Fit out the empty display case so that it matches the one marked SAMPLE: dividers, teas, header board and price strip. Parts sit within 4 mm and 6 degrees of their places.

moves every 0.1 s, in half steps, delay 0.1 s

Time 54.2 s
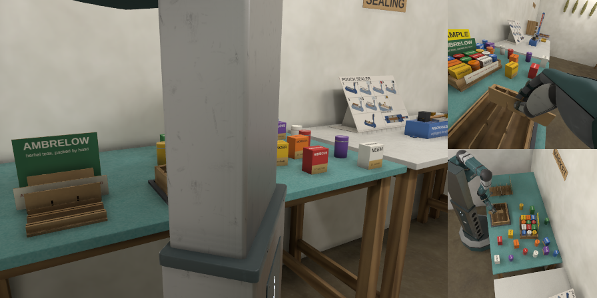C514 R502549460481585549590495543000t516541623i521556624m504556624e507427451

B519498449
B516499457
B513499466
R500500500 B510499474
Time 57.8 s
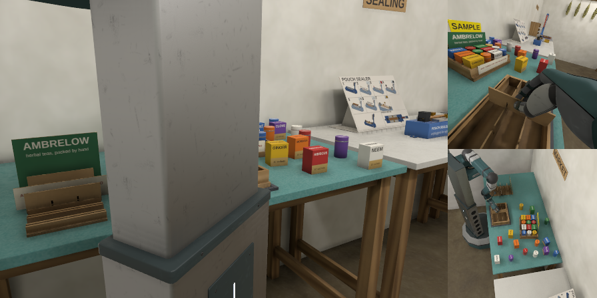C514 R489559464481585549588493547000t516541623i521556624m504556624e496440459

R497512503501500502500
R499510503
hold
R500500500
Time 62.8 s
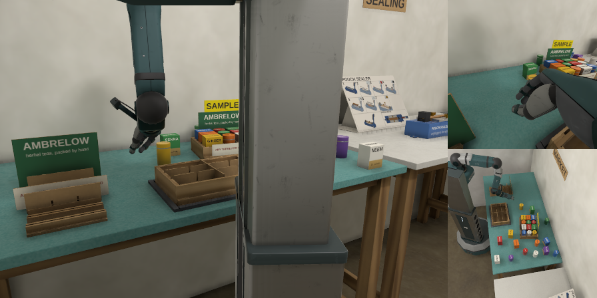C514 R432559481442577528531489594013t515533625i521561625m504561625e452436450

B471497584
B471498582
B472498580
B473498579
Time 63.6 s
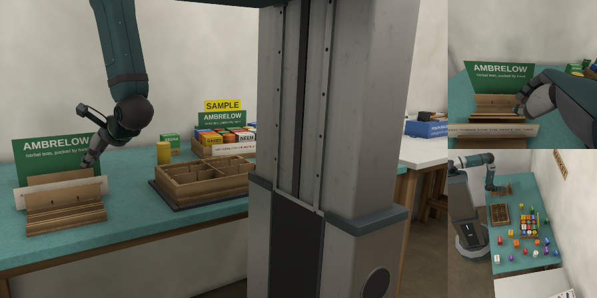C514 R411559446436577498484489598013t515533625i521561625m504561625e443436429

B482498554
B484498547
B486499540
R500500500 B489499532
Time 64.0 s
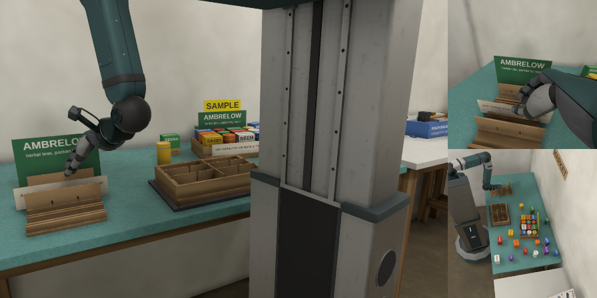C514 R408559433437577488468489594013t515533625i521561625m504561625e442436420

B492499525
B494499518
R498500501 B497499510
hold
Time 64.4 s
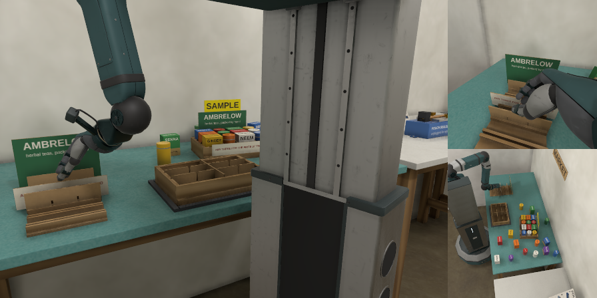C514 R408559427438577483461489592013t515533625i521561625m504561625e443436417

hold
R499504498 B500500500
R499518498
R498534497
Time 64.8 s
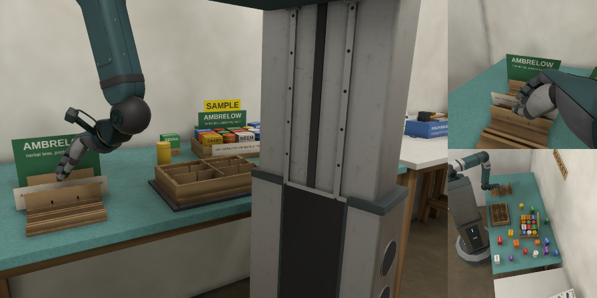C514 R407559427439577483461489592013t515533625i521561625m504561625e443436417

R498540497
R498534497500500500500
R502524499
R503516500
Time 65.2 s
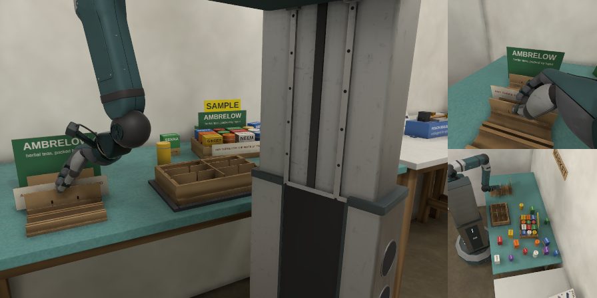C514 R407566426438577482461490591013t515533625i521561625m504561625e443443416

R501508502
R500504500
hold
hold
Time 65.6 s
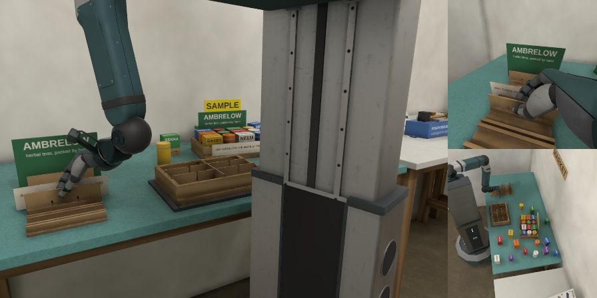C514 R407569426438577482461490591013t515533625i521561625m504561625e443446416

Rt500503500i501498500m500498500
Rt501507498m500496499
Rt501508498
Rt501507498i500497500m500496499
Rt500505499m500496499
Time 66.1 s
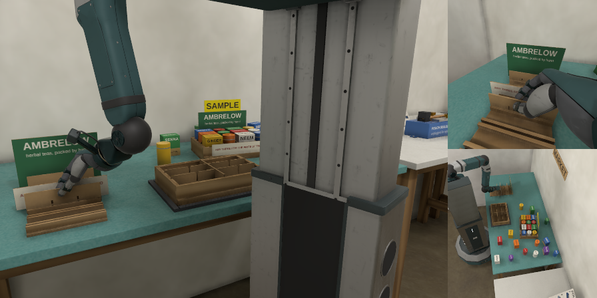C514 R407569426438577482461490591004t516540623i522559625m504557625e443446416

Rt500505498i499497499m501496498
Rt500506498i499496499m501496498
hold
Ri500496498m500496498
hold
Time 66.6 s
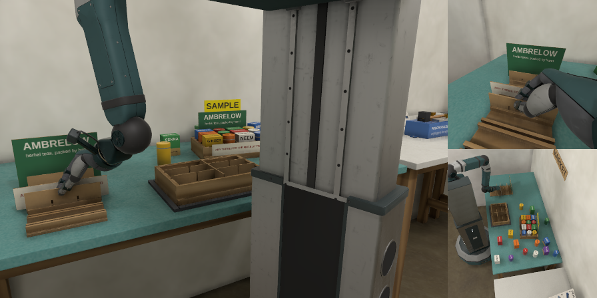C514 R407569426438577482461490591000t516542623i521556625m505556624e443446416

Ri500496498
Ri500497499
R500494500
R504472502
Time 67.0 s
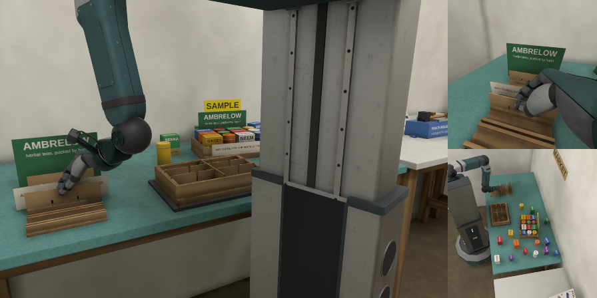C514 R407569426438577482461490591000t516542623i521556624m504556624e443446416

R514446509500504500500
R544434527501512502500
R577434546501520502500
R603448554500526503500
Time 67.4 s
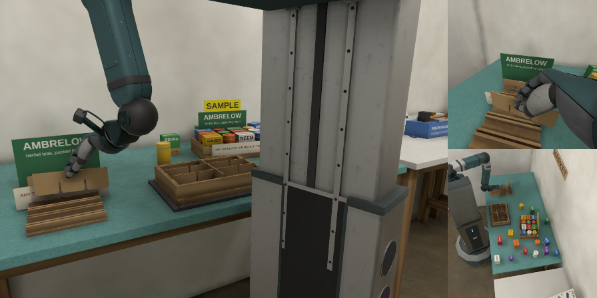C514 R413558430437577486466489593000t516542623i522556625m504555624e444437419

R615464553500530503500
R623478547500532503500
R626484542501534502500
R618490538501532502500
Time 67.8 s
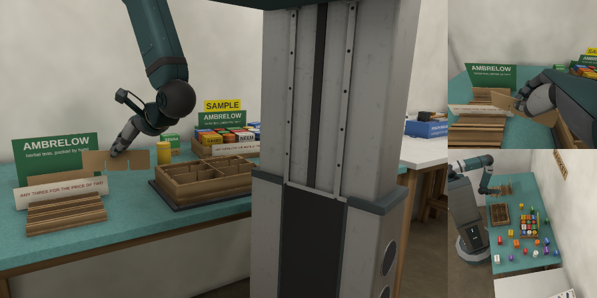C514 R437550441435576500487489599000t516541623i522556625m504555624e454432433

R602492533501530502500
R579496524501524502500
R554498518501518502500
R529498509
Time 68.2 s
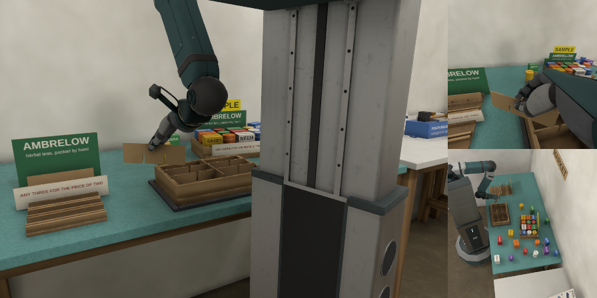C514 R456549447435575513506488599000t516541623i522556625m504555624e467435444

hold
hold
hold
B501500498
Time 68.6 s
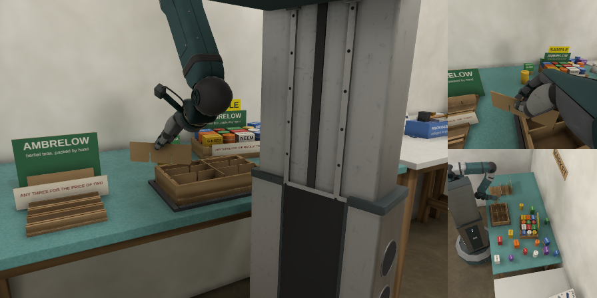C514 R458548448435575515509488599000t516541623i522556625m504555624e470436446

B504500491
B509500481
B515500471
R500500500 B520499462
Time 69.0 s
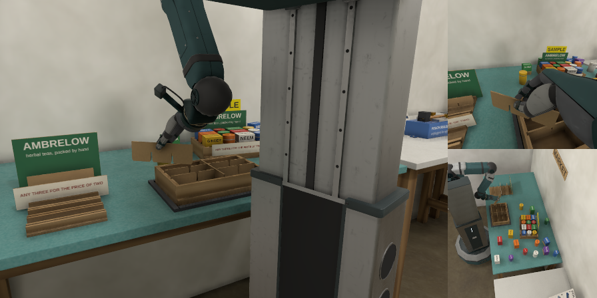C514 R459548449436575517513488598000t516541623i522556625m504555624e471436446

B524499453
B527499446
B531498440
R500500500500500500500 B534498432
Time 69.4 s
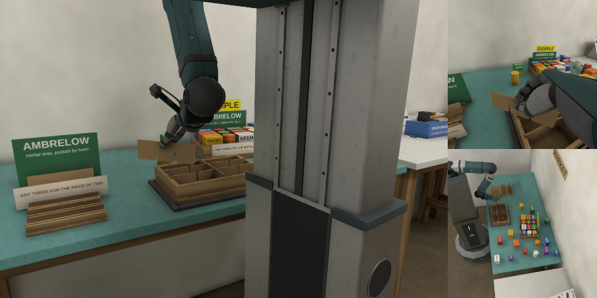C514 R461548452439575527527488596000t516541623i522556625m504555624e472436447

B537498427
B539497423
R502500501 B540497418
B541497416
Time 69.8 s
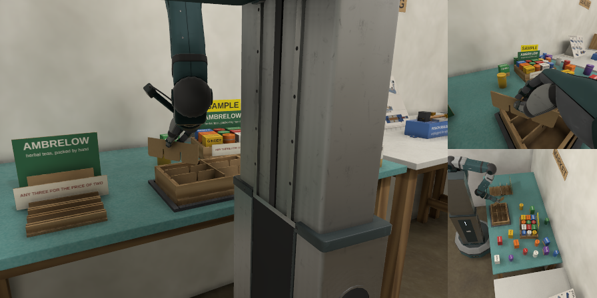C514 R465548455446575540547488587000t516541623i522556625m504555624e475436448

B541497418
B541497418
B539497420
B537497423
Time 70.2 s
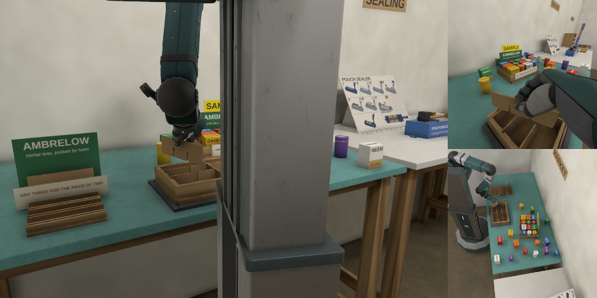C514 R470548457458575551567488573000t516541623i522556625m504555624e478436448

B535497428
B533497435
B530498443
R500500500 B526498451
